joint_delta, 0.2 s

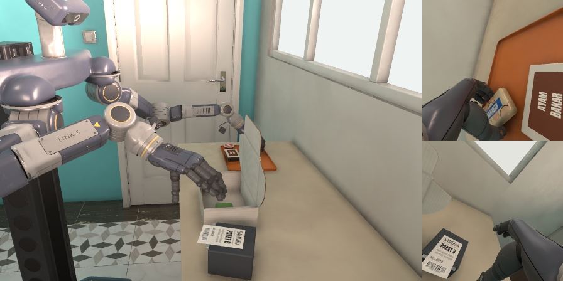R joints 78 87 -78 125 45 -72 63, 489 -298 231, 33 -7 -94, 92 -20 34, 96, tips 15 -12 123, 21 106 124, 4 106 125, -13 107 122, -28 104 102. L joints 51 62 -55 44 60 -50 -55, 659 493 21, 17 33 -93, -89 45 -1, 60, tips 15 -8 125, 21 -83 125, 4 -83 125, -12 -84 122, -27 -82 111. Torso joints 549. Base. Camera 557 -915 599, -6 93 -36, 100 7 2

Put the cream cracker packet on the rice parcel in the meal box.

Rt500500500i500500500m500500500r500500500 L499500500499500500500481t500496500i500505500m500505500r500505500l499497498 B500500500
